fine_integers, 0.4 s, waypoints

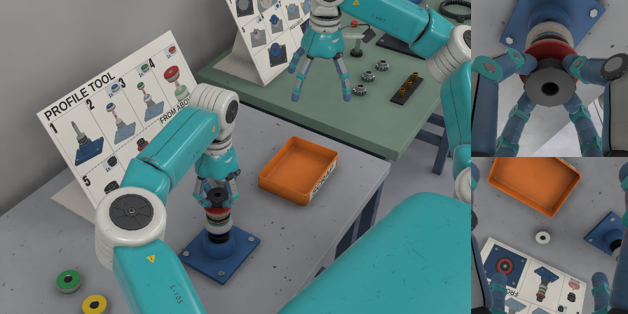R 456 -357 296, 0 0 -100, 0 100 0, 126, tips 0 -73 123, 72 0 123, 0 72 123, -72 0 123. L 459 -69 165, -1 0 -100, -2 -100 0, 32, tips 0 23 122, 23 0 122, 0 -23 122, -23 0 123. Base. Camera -130 463 950, 54 -53 -65, -70 -71 0
45586,-35694,29586,7,-31400,16,12610,0,-7255,12322,7237,0,12328,0,7237,12328,-7238,0,12328,45940,-6888,16477,-31411,392,106,3237,0,2327,12241,2263,0,12248,0,-2250,12241,-2314,0,12263,0,0,0

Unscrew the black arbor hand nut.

45598,-35744,29560,6,-31410,9,12610,0,-7253,12323,7235,0,12329,0,7235,12329,-7235,0,12329,45967,-6970,16729,-27969,-14309,138,1749,0,148,11055,-917,0,10257,0,938,10245,886,0,10263,2,0,-4
